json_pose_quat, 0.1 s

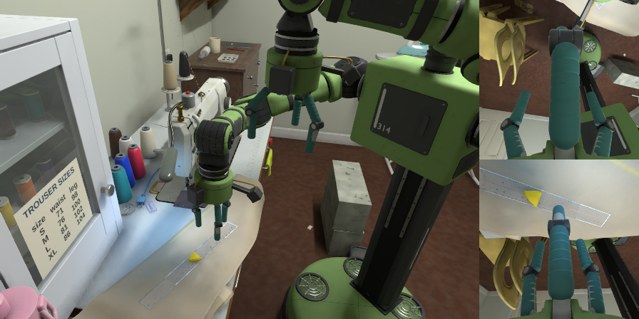R 574 -136 852, 2 0 -100, -28 -96 -1, 58. L 502 -9 1120, 0 0 -100, 0 -100 0, 102. Camera 846 342 1371, -49 -69 -52, -82 56 3
{"right": {"position": [0.574, -0.136, 0.852], "rotation": [0.003, -0.990, 0.142, -0.012], "gripper": 0.058}, "left": {"position": [0.502, -0.009, 1.120], "rotation": [0.000, 1.000, 0.000, 0.000], "gripper": 0.102}}

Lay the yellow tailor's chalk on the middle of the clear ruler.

{"right": {"position": [0.526, -0.143, 0.869], "rotation": [0.001, -0.990, 0.142, -0.005], "gripper": 0.062}}
